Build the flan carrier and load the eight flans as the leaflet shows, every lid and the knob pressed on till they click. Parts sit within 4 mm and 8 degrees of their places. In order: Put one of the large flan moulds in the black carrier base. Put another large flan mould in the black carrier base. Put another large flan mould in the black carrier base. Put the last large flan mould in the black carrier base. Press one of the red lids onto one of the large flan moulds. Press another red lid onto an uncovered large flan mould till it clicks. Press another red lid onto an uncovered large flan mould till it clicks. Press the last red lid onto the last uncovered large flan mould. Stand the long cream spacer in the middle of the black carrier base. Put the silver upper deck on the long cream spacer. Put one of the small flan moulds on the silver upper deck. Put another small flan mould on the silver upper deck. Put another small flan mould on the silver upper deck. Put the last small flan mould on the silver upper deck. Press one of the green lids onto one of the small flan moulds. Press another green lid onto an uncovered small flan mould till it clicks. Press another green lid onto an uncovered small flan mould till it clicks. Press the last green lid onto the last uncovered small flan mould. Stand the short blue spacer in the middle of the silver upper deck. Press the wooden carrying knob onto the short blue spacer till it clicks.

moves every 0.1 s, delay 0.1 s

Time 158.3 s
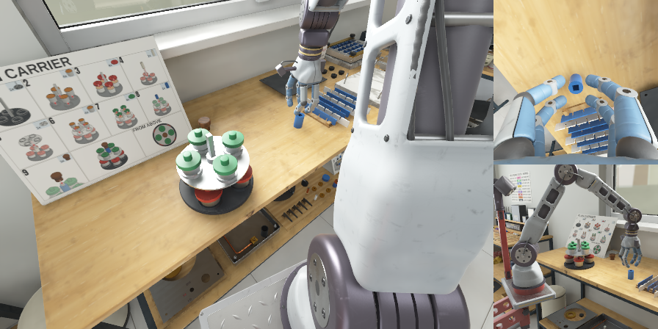C548 R544598397500600500471500596030t519477647i518523646m482523647r482477647e540483319

R500504500
hold
hold
hold
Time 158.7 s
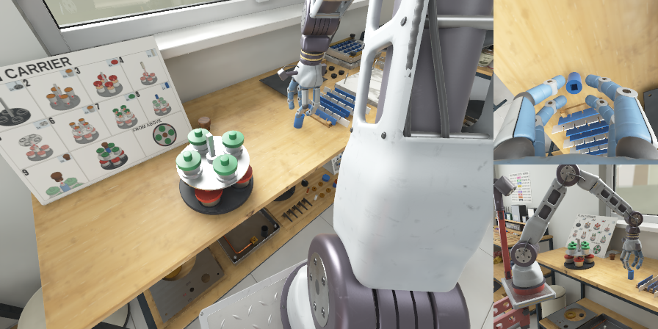C548 R545600398500600500471500596030t519477647i518523646m482523647r482477647e540484320

R501507499t500504500i500497500m500497500r500504500
R503513497t500506500i500495500m500495500r500505500
R503516498499500500500t500506500m500495500r500506500
R501512499t500506500i500495500m500495500r500506500
R500508500t500506500i500495500m500495500r500506500
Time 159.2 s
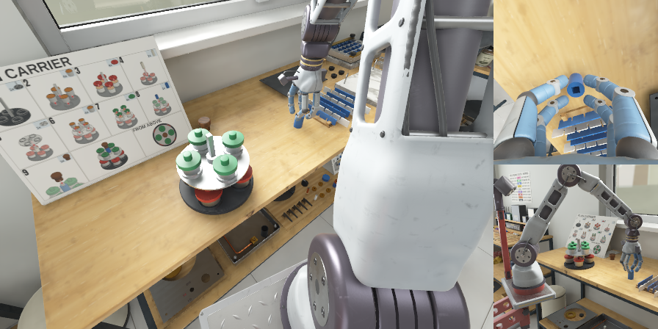C548 R546605397500600499471501596020t519483647i518518646m482519647r482482647e541485323

Rt500506500i500495500m500495500r500506500
Rt500506500i500495500m500495500r500506500
R500500500t500506500i500495500m500495500r500506500
Rt500503500i500495500m500499500r500506500
